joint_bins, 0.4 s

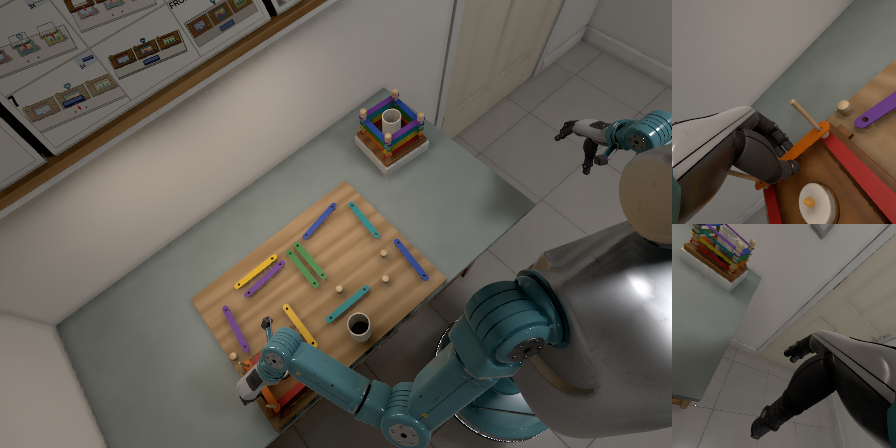R joints 13 17 -8 136 11 -104 18, 414 -228 169, 0 0 -100, 100 0 0, 96, tips 15 -12 123, 21 106 124, 4 106 125. L joints -16 31 52 92 1 -84 67, 153 723 57, -1 4 -100, 34 -94 -4, 15, tips 15 -33 124, 21 -63 125, 4 -63 125. Torso joints 339. Base. Camera -4 452 1070, 45 -4 -89, -31 -94 -12

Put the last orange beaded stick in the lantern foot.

128 128 128 128 128 128 128 255 128 128 128 128 128 128 128 128 128 128 128 128 128 128 128 128 41 128 131 128 129 125 129 128 127 128 128 128 128 128
